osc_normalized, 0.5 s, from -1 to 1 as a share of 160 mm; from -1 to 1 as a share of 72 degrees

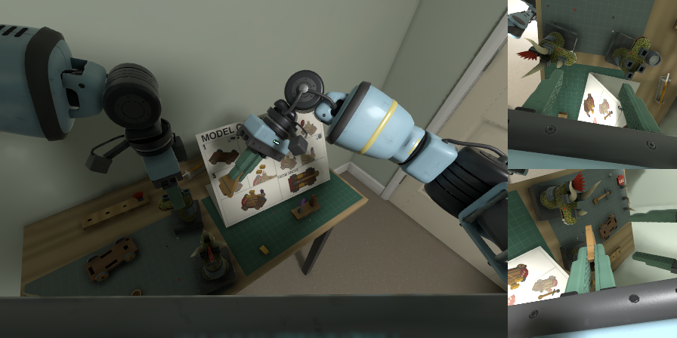R 406 33 286, -35 62 -70, -33 62 71, 7. L 378 166 274, 0 0 -100, 88 47 0, 72. Base. Camera 87 1 643, 68 0 -73, -1 -100 0

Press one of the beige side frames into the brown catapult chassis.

[0.000, 0.000, 0.000, 0.000, 0.000, 0.000, 1.00, 0.000, 0.000, 0.000, 0.000, 0.000, 0.000, -0.31, -0.092, 0.074, 0.042]
